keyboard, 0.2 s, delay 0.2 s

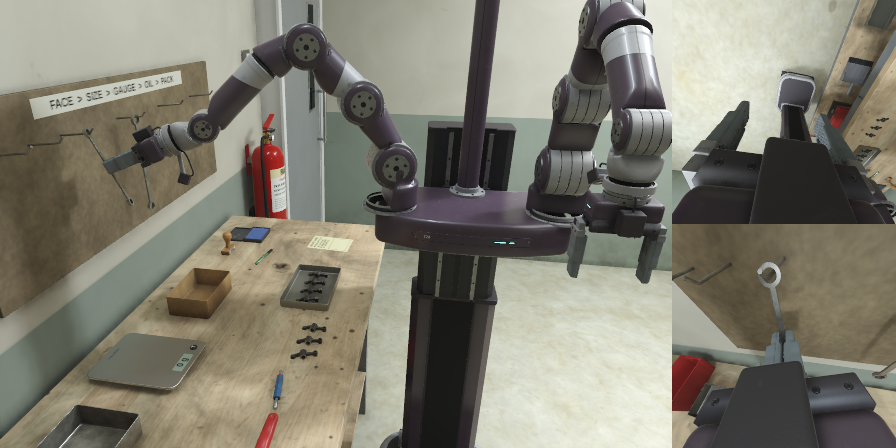R -490 287 1010, -93 36 -10, -11 0 99, 7. L 437 369 678, 0 100 0, -98 0 18, 94. Camera 743, 0 39 92, 100 0 0

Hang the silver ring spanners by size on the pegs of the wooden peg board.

R> a12 f4 s1 j6 x6
